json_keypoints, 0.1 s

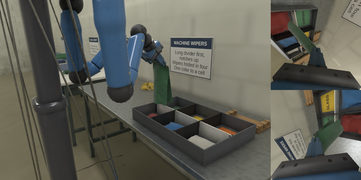R 455 -22 343, 69 7 -73, -73 1 -69, 3. L 457 84 341, 59 -51 -63, 73 0 69, 2. Base. Camera -207 -838 512, 49 82 -29, 85 -52 -5
{"right": {"points": [373.1, -30.4, 430.4, 463.6, -22.5, 351.2, 447.0, -22.4, 335.6]}, "left": {"points": [386.2, 144.9, 416.8, 465.1, 84.2, 348.9, 448.9, 84.3, 333.7]}, "base": [0.0, 0.0, 0.000]}

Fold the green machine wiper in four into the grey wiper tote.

{"right": {"points": [371.8, -29.8, 421.9, 460.6, -22.2, 341.0, 446.0, -22.1, 327.4]}, "left": {"points": [384.8, 145.5, 409.0, 462.3, 84.5, 339.8, 447.7, 84.6, 326.3]}, "base": [-0.1, -0.1, 0.000]}
